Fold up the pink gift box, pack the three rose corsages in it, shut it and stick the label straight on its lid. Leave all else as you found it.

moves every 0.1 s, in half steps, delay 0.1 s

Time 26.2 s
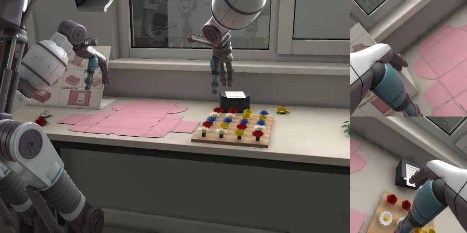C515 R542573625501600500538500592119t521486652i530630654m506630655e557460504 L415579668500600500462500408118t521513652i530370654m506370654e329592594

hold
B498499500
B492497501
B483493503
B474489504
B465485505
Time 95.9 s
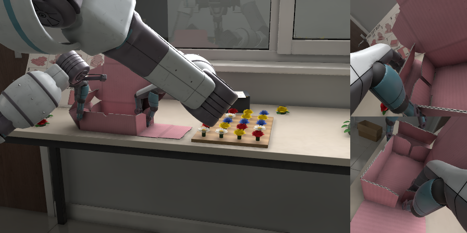C515 R470603610489598483411498546000t524549653i529566656m506565652e522556502 L410589614483594530512533406105t520505653i530379654m506379654e337596514

L528504505504518524500t505497501
L530504504503516526500
L532506502503514526500
L531508502503510526500t505496501
L524508504501506519500i500500501
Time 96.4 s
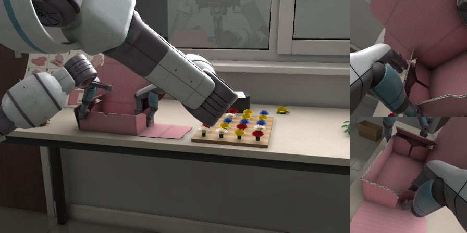C515 R470603610489598483411498546000t524549653i529566656m506565652e522556502 L415588613467586538491537408106t521506653i530379654m506379654e336593519

hold
Lt504496501
hold
hold
L501510511494502490500t503495501
L498510516488506476500e484504491
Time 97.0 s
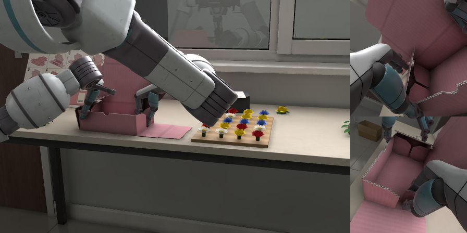C515 R470603610489598483411498546000t524549653i529566656m506565652e522556502 L416588613464585539488537408106t522506653i529379655m506379654e337593520

L496510515485508471500i501500499e480504490
L498512514484506475500e486504492
L501512513485504479500i501500499
L501512513486504482500
L505512512491506487500i501500500
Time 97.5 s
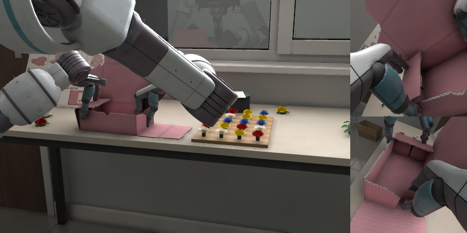C515 R470603610489598483411498546000t524549653i529566656m506565652e522556502 L416589614484594530489528405105t522505653i529379654m506379654e333594517

L508512508493508494500
L515512506496508501500
L517512505497504505500
L517514505498500516500t502496501m500499501
L516516509499496529500i501500501
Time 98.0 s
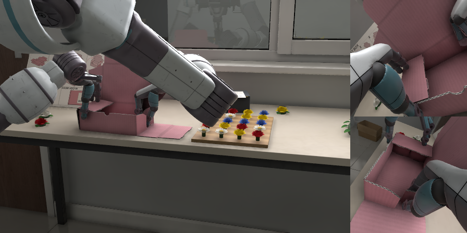C515 R470603610489598483411498546000t524549653i529566656m506565652e522556502 L418590613487595528484526405104t522505653i530379654m506379654e334593519

L514518510501494535500
L512520509502494538500
L510520509502494540500e528480534
L510522511502496540500e526480536
L508522510502496540500e527482532
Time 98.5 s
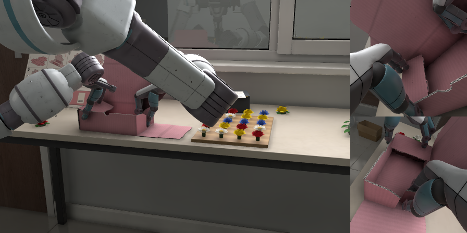C515 R470603610489598483411498546000t524549653i529566656m506565652e521556502 L419590613457585531480525405105t522505653i530379655m505378655e341589527

L508522510502494538500e528484528
L508522510502494538500m501501500
L508522510501494535500t501495501
L506520510500494525500
L504516509499496512500i500501499m501502499
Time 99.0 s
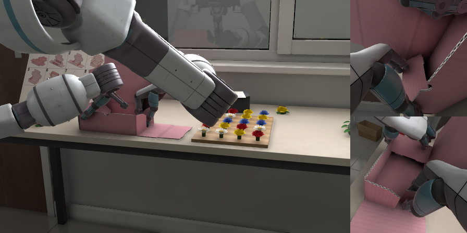C515 R470603610489598483411498546000t524549653i529566656m506565652e521556502 L420592614434568532476522405106t521505653i530379655m505378655e346586532

hold
hold
Lt505496501
L501514511i501502501m500499501
L506516510497498503500i501503501
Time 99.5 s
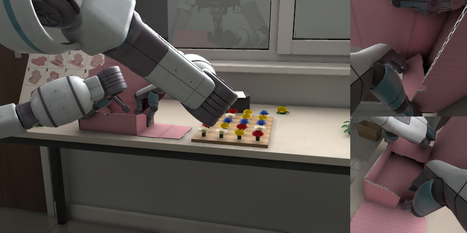C515 R470603610489598483411498546000t524549653i529566656m506565652e521556502 L420592613430564532476521405105t519505653i529378654m506380654e348585533

L510518511497500505500t506496500
Lt506496501i501503501
Lt507495501
hold
R502508507498500499500 L502508507498500499500t507494502
